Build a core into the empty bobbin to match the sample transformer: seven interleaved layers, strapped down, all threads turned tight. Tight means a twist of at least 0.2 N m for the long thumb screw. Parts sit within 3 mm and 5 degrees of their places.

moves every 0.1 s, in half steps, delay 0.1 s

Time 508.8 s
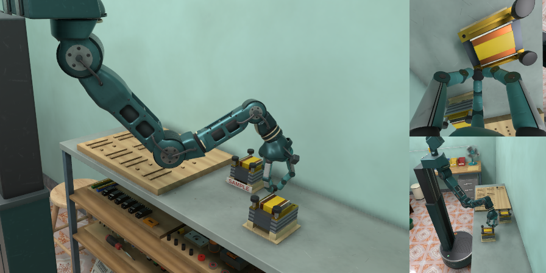C521 R554638515505600498400505509018t500482652i516510652m487508652e475609507

R500498500i483488490
R500498500500506500500i483488490
R500500500500528500500i483488489
R501500499500554500500i483488489
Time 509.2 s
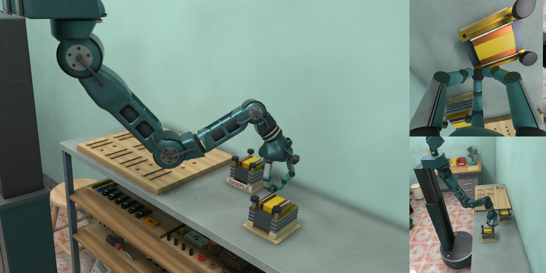C521 R554638515505600498401505512018t500482652i517510652m487508652e475609507

R503500500500576500500i483488489
R503500500499590501500i483488490
R503500500499596501500i483488489
R501500499499596499500i483488489
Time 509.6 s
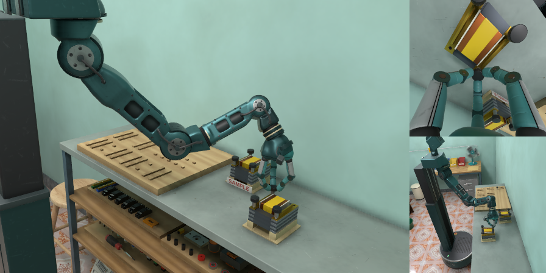C521 R555638515502600496423504564018t500482652i516509652m487508652e479605512

R501500499499596499500i483488489
R501498499500594500500i483488490
R501498499499584501500i483488490
R501498499499568501500i483488489
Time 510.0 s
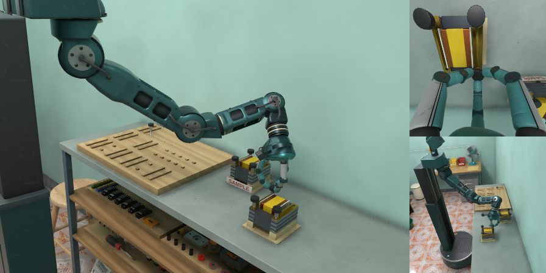C521 R555638514499600495482505598018t500482652i516509652m487508652e488593516

R500496497500540500500i483488489
R500494497i483488489
R500494500500502500500i483488489
Ri483488489
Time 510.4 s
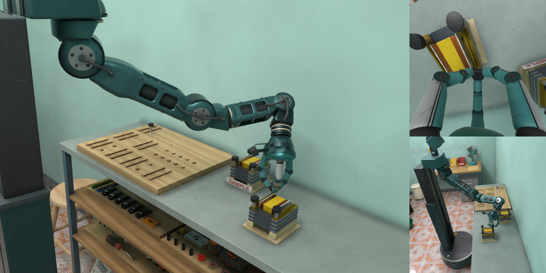C521 R555638514498600495507505600018t500482652i517510652m487508652e494584517

Rt500514492i483488489
Ri483488489
Rt500511495i487490493m512493494
Rt500504499i495497498m504498498
Rt500499500i501500500m499500500
Rt500499500m499501500
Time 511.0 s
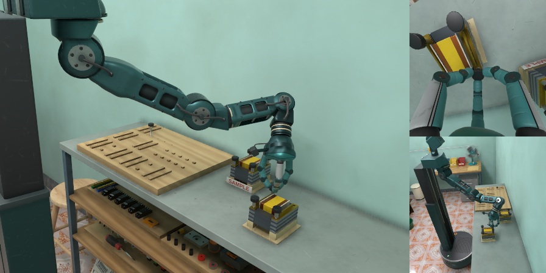C521 R555638514498600495507505600020t500481652i517510652m486508652e494583517

Rt500498499i501501499m499501499
Rt500498500i501501500m498501500
Rt500494500i505503500m494504500
Ri506503500m492505500
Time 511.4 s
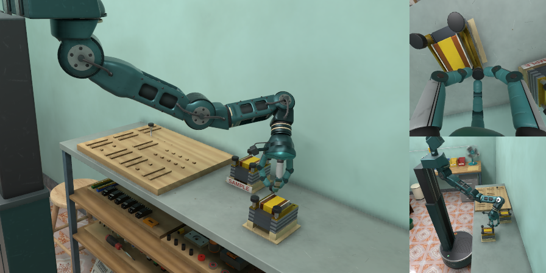C521 R555637514498600495507505600024t500479652i519511652m484509652e494583517

Ri504502500
Rt500498500
hold
hold
R500502500
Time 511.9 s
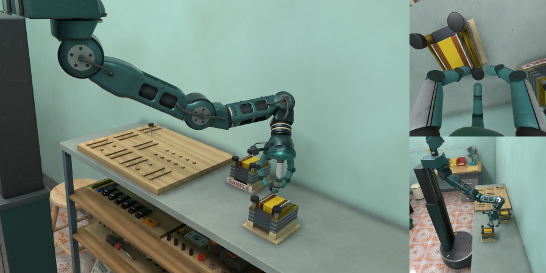C521 R555638514498600495507505600037t500473652i524514652m477513652e494583517

hold
R500502500
hold
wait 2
R500494500
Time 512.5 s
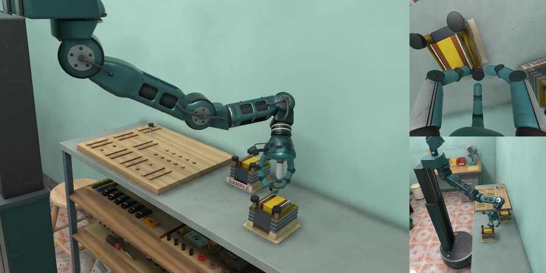C521 R555638514498600495507505600037t500473652i524514652m477513652e494583517

R499486501
R497476509501494501500
R495470523500486506500
R488470549500470508500
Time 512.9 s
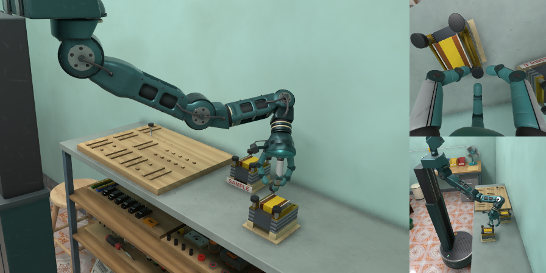C521 R555635515497600495505505600037t500473652i524514652m477513652e494583518

R479470573500456508500
R467476595503442508500
R456480606506434505500
R443484608506434503500
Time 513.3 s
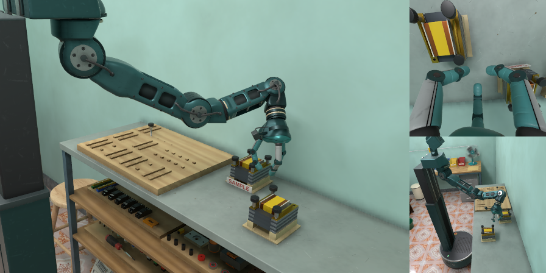C521 R551629529493600495475504597037t500473652i524514652m477513652e490585525

R434486603504436501500
R424490596504440501500
R418492591504442501500
R414492587506444500500
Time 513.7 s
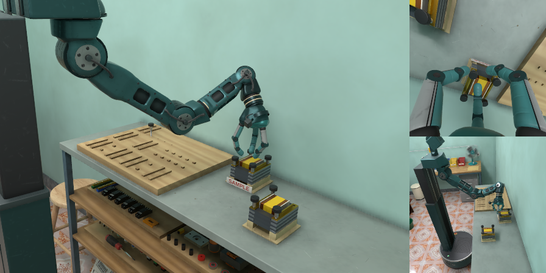C521 R537626552494600495433500574037t500473652i524514652m477513652e478595535

R411490587506446500500
R410490585504450501500
R411488584504450501500
R414486587504452501500
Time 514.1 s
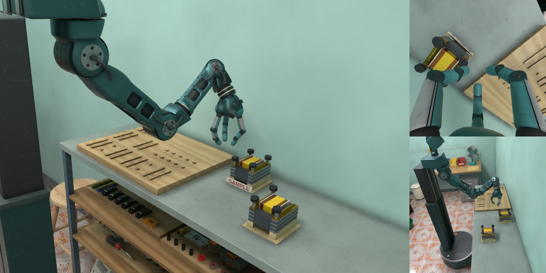C521 R518624570497600496409499542037t500473652i524514652m477513652e465602541

R417484589504454501500
R421482593503454500500
R424480596501454501500
R424480596501456501500
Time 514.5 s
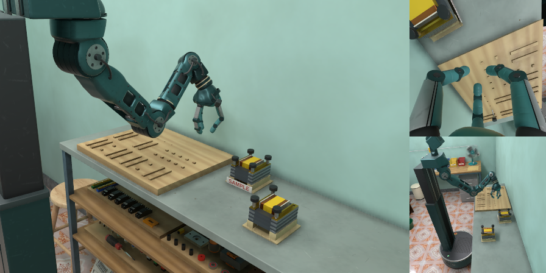C521 R500621589498600497400498507037t500473652i524514652m477513652e455603548

R423480598503456503500
R424484596504458501500
R423484595503456500500
R420484595503454500500
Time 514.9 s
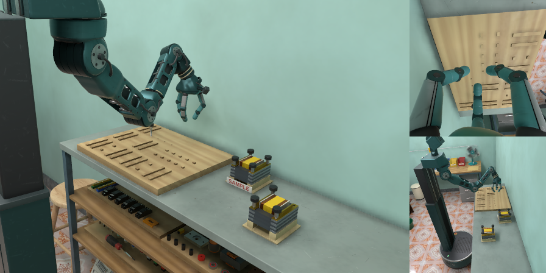C521 R484617610498600497403498475037t500473652i524514652m477513652e447598558

R420486595503454500500
R421486593504454501500
R423486595504454501500
R424488596503452500500
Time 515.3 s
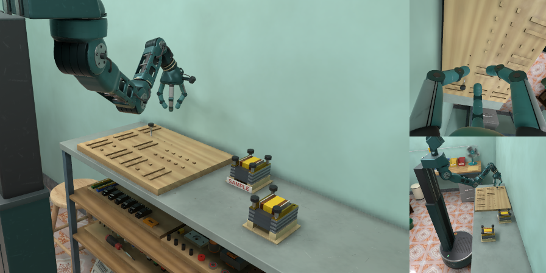C521 R467614630499600498417498444037t500473652i524514652m477513652e439590567

R427488596503452500500
R434488589504458498500
R445488577504464498500
R462492555503474500500
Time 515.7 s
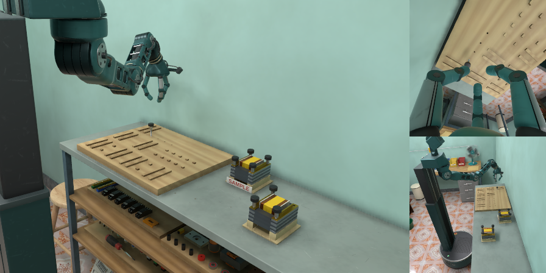C521 R451611650500600498441499419037t500473652i524514652m477513652e432576576

R480494533501486501500
R493498516503494503500
R500498506
hold
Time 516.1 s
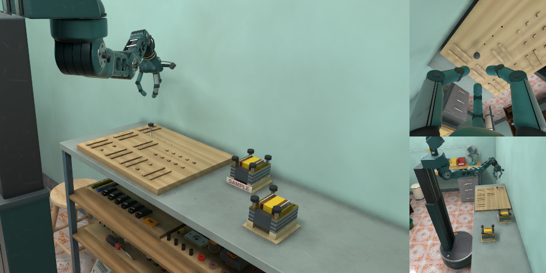C521 R445610659500600499452499412037t500473652i524514652m477513652e430565579

hold
hold
R500508500e499510499
R500522500e499524499
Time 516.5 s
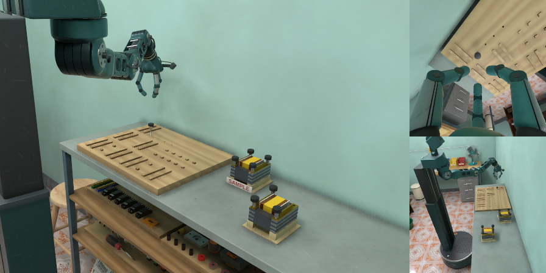C521 R445610659500600500452499412037t500473652i524514652m477513652e430566579

R500538500e499538499
R500550500e499546499
R500556500e499550499
R500550500e499548499
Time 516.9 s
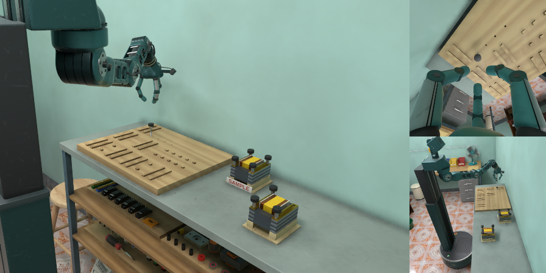C521 R445617659500600500452499412037t500473652i524514652m477513652e430573579

R500544500e500546500
R501542499e500544500
R501540499e500542500
R500540500e500540500
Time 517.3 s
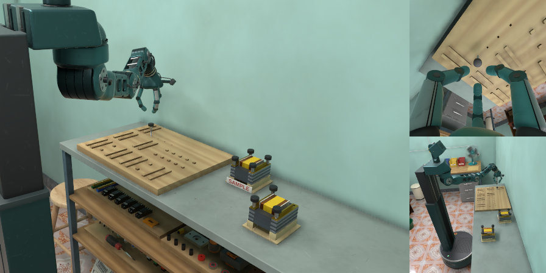C521 R445628659500600500452499412037t500473652i524514652m477513652e430583579

R500534500e499538501
R500522500e499530501
hold
hold
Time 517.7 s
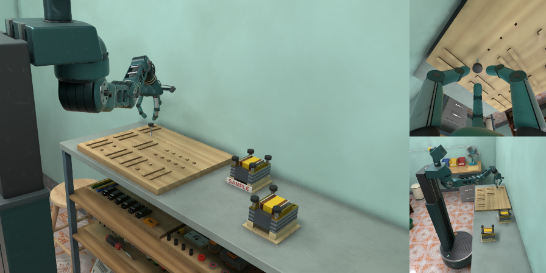C521 R445635659500600500452500412037t500473652i524514652m477513652e430591579

hold
hold
hold
hold
R500500500
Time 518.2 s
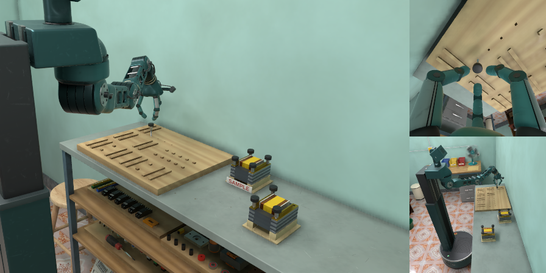C521 R445635659500600500452500412037t500473652i524514652m477513652e430591579

hold
hold
R500506500
R500514500
R500526500
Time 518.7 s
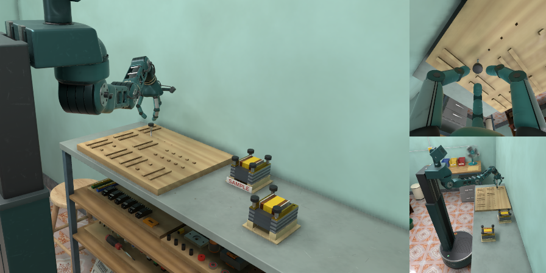C521 R445636659500600500452499412037t500473652i524514652m477513652e430591579

R500532500
R500530500
R500524500501500499500
R500516500
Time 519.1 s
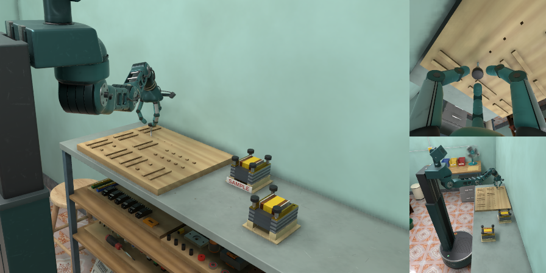C521 R445642659500600500452499412037t500473652i524514652m477513652e430594579

R500510500
hold
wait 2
R500500500t500503500i496498500m504498500
hold
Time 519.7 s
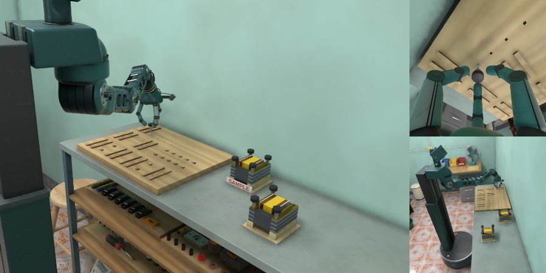C521 R445644659500600500452500412037t500473652i524514652m477513652e430595578

Rt500503500
Rt500503500i496498500m504498500
Rt500503500i496498500m504498500
Rt500503500i496498500m504498500
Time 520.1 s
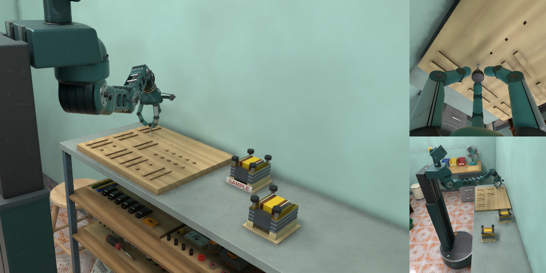C521 R445644659500600500452500412029t500477652i520511652m481511652e430595578

Rt500503501i496498500m504498500
Rt500503501i496498500m504498500
Rt500499500i499499500m501499500
Rt500505497i492496496m508495496
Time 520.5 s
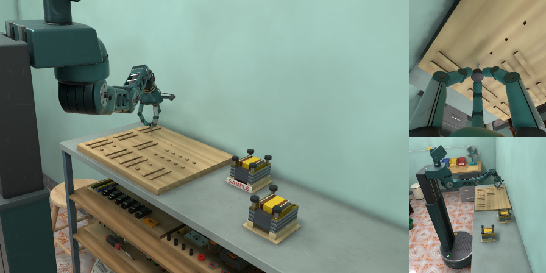C521 R445644659500600500452500412021t500480653i516509653m484509653e430595578

Rt500511494i485492491m515491491
Rt500515493i482489489m518489489
hold
hold
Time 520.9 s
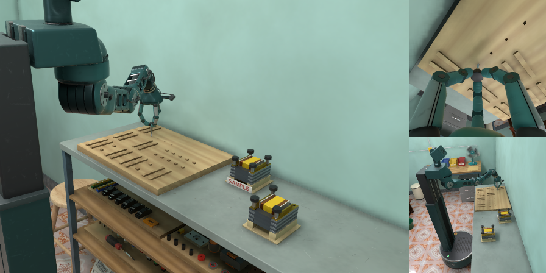C521 R445644659500600500452500412018t500481651i515509652m485508652e430595578

R500492500t500513494
R500484500
R500472500
R501464499
R503458494
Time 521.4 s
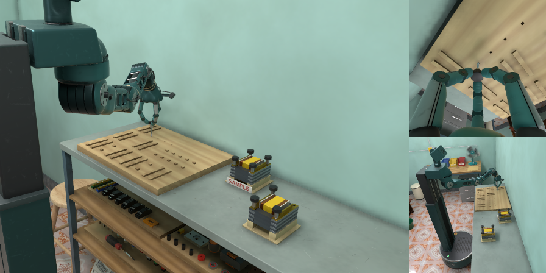C521 R445641659500600500452500412018t500481652i515509652m485508652e430594578

R508456488
R519462471497504500500
R531470449497508500500
R547478426497510500500
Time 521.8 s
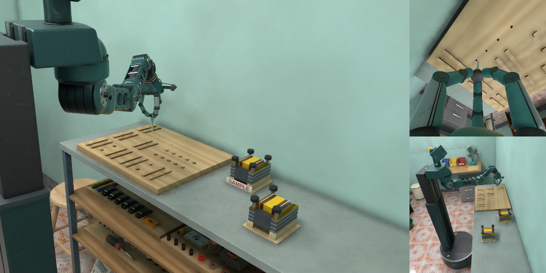C521 R447632656500600500451500413018t500481651i515508652m485508652e431594578

R560482412499512501500
R571484403497514500500
R577482400497518500500
R581482404497520500500
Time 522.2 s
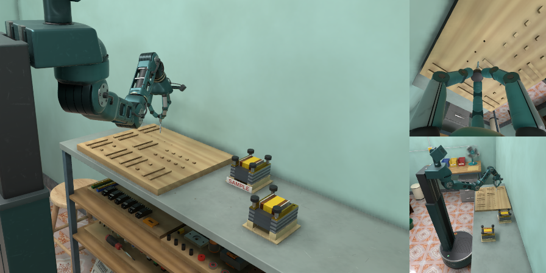C521 R459627638500600500444500417018t500481651i515508652m485508652e437608571

R587482409499522501500
R590486412500522500500
R590490409501524499500
R587498406503526497500
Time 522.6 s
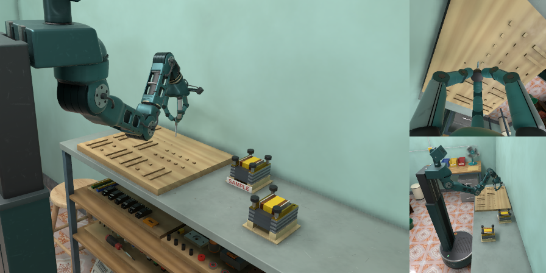C521 R477624619500600500432500427018t500481651i515508652m485508652e448614564

R581504404504526496500
R574510400504526496500
R568516397505526494500
R564518393505528494500i484490491m516489490
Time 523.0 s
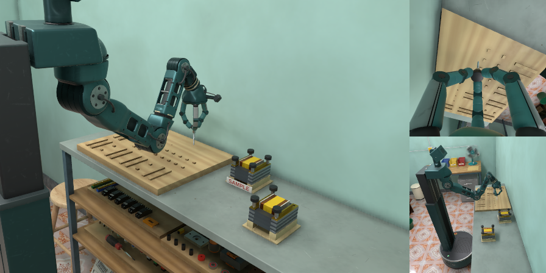C521 R494624598503600504419505441018t500481651i515508652m485508652e458621554

R558518390505528494500
R560512392504528493500
R563508392504530493500
R568498397501530496500i484490491m516489490
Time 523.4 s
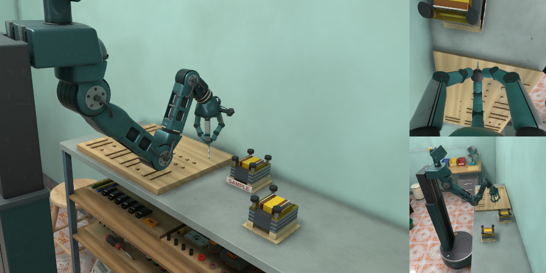C521 R508628575509599508409511459018t500481651i515509652m485508652e463629540

R576488404501530499500i484489491m516489490
R583476414500530500500i484489491m516489490
R588472418499528501500i484489491m516489490
R592466422497526503500i484489490m516489490
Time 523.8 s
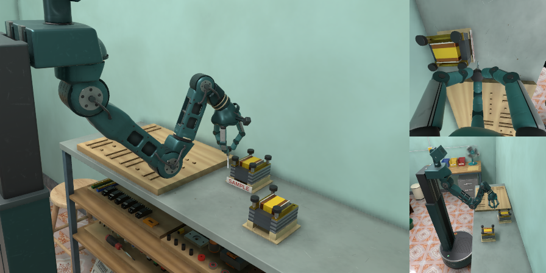C521 R524625555512599507403513481018t500481651i515508652m485508652e473628530

R593464423497526503500i484489490m516489490
R592466422496524504500i484489490m516489490
R589470419497524506500i484489490m516489490
R586476413497524506500i484489490m516489490
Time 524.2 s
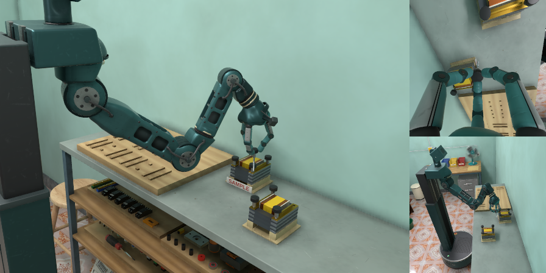C521 R543618538509600503400509499018t500481652i515508652m485508652e486618522

R580486408497522506500i484489490m516489490
R570500401497522506500i484489490m516489490
R560512400499522507500i485489490m516489490
R546524409497520506500i485489490m516489490
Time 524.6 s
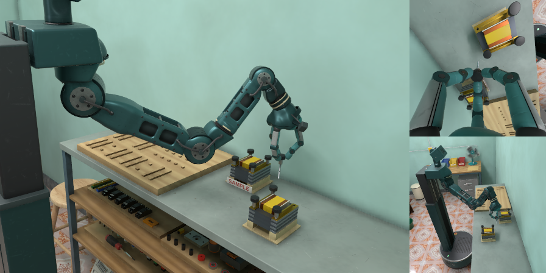C521 R560616518504600501401503516018t500481652i515508652m485508652e496607512

R533530427499516504500i485489490m516489490
R518530454499510501500i485489491m516489490
R510522477i485489491m516489490
R504512493i485489491m516489490
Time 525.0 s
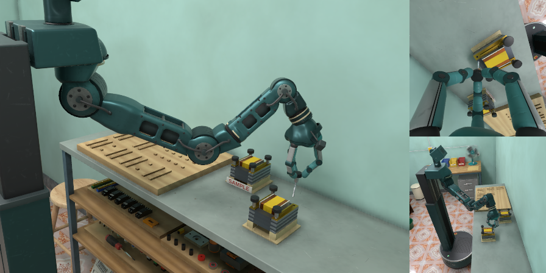C521 R568621502499600500404499528018t500481652i515508652m485508652e499603503

Ri485489491m516488490
Rt500514493i485489490m516488490
Ri485489490m516488490
R499500501500502500500i485489491m516488490
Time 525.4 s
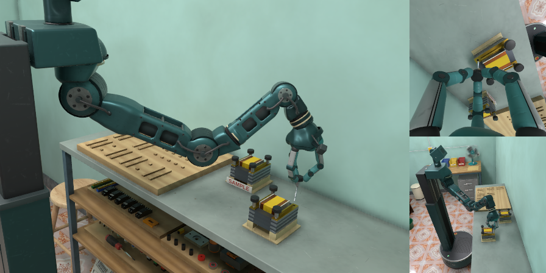C521 R568623501500600499404500528018t500481651i515508652m486508652e499604502

Ri485489491m516488490
Ri485489491m516488490
Ri485489491m516488490
Ri485489491m516488490
Ri485489491m516488490
Ri485489491m516488490
R500502500501500499500i485489491m516488490
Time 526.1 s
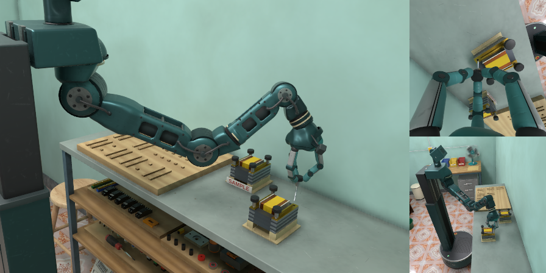C521 R568623501500600499404500529018t500481651i515508652m485508652e499604503

R499506499i485489491m515488490
R499512499500500497500i485489491m515488490
R499516499500500494500i485489491m515488490
R499518499i485489491m515488490
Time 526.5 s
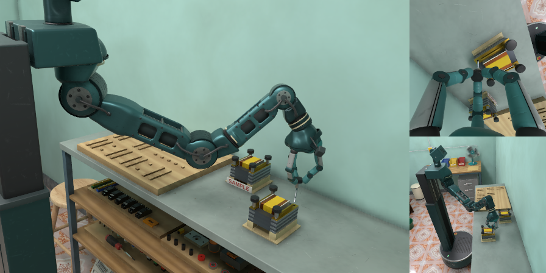C521 R568624501502600500404502529018t500481651i515508652m485508652e498606502

R499516499i485489491m515488490
R500508500i485488491m515488490
R500506500i485488491m515488490
Ri485488490m515488490
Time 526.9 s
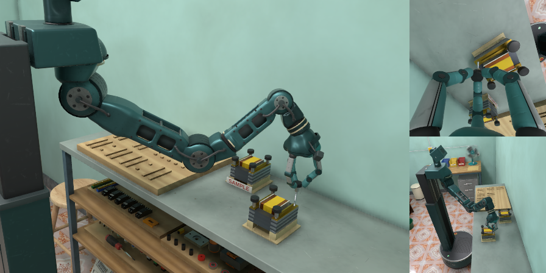C521 R568627501503600500404503529018t500481651i515509652m486508652e496609502

Ri485488490m515488490
Ri485488490m515488490
Ri485488490m515488490
R500500500500506500500i485488490m515488490
R499504501500540500500i485488490m515488490
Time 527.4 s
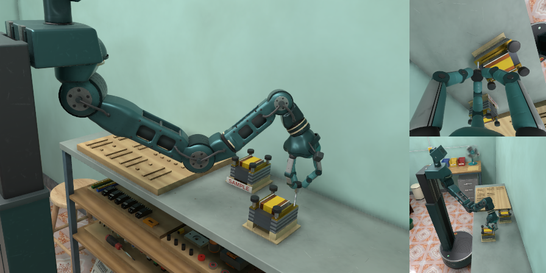C521 R568628501503600500404503529018t500481651i515508652m486508652e496609502

R500506503500578500500i485488490m515488490
R500508503500596500500i485488490m515488490
R500508503500600500500i485488490m515488490
R500508503500600500500i485488490m515488490
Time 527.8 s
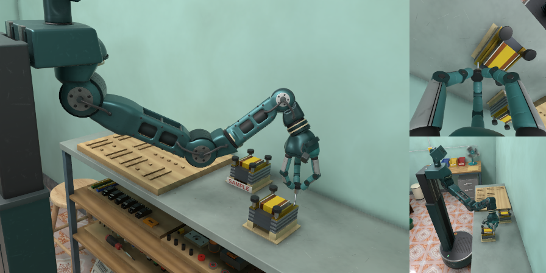C521 R568629501502600499428502569018t500481651i515508652m486508652e498605506

R501508501497586500500i485488490m515488490
R501508501497518500500i485488490m515488490
R500508500500444500500i485488490m515488490
R499510499500406500500i485488490m515488490
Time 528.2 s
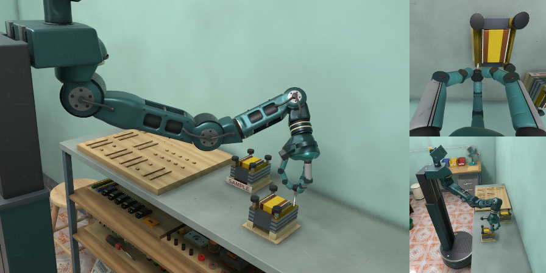C521 R568631501502600497469503595018t500481651i515508652m486508652e501597510

R498508496500400500500i485488490m515487490
R500508497500400500500i485488490m515487490
R500508497501412499500i485488490m515487490
R500510500501482499500i486488490m515487490
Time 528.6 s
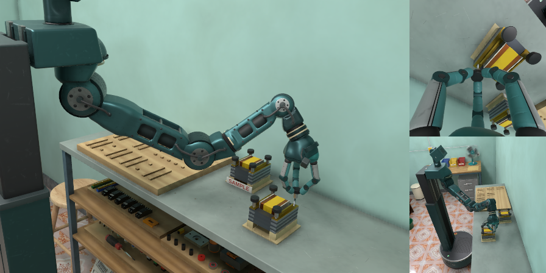C521 R568633501502600499415502553018t500481651i515508652m486508652e496609505

R500510500500556500500i486488490m515487490
R500508503500594500500i486488490m515487490
R500508503500594500500i486488491m515487490
R501508501499560499500i486488491m515487490
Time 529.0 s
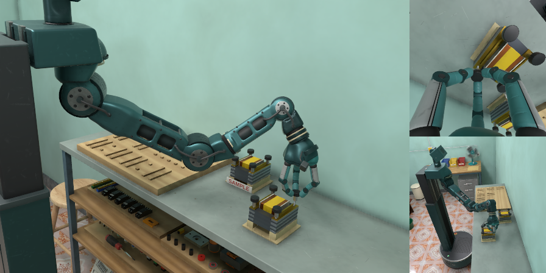C521 R568635501502600499428502569018t500481651i515509651m486508652e496608506

R500508500499514499500i486488491m515487490
R499508499499462501500i486488491m515487490
R499508499499422501500i486488491m515487490
R499510499500402500500i486488491m515487490
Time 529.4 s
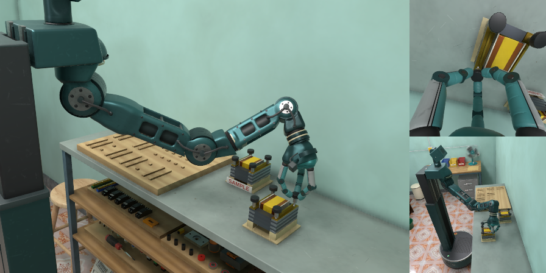C521 R568637501502600498439503579018t500481651i515509651m486508652e497607508

R500508497500406500500i486488491m515487490
R500504497501440499500i486488491m515487490
Ri486488491m515487490
Ri486488491m515487490
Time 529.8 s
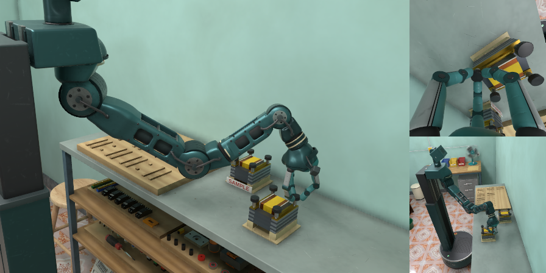C521 R568638501503600500404503529018t500481651i515509651m486508652e493614502

Ri486488491m515487490
R500502500500506500500i486488491m514487490
R500502500500530500500i486488491m514487490
R500500500499558501500i486488491m515487490
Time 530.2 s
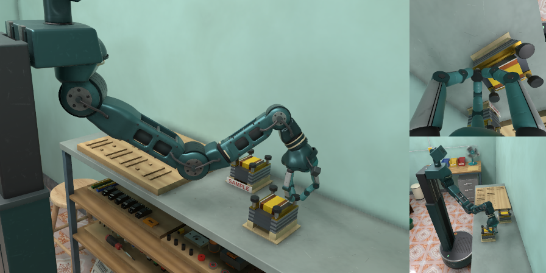C521 R568638501503600500405503530018t500481651i515508651m485509652e493615502

R501498501499580501500i486488491m515487490
R500498500500594500500i486488491m515487490
R500498500499600499500i486488491m515487490
R501498499500600500500i486488491m515487490
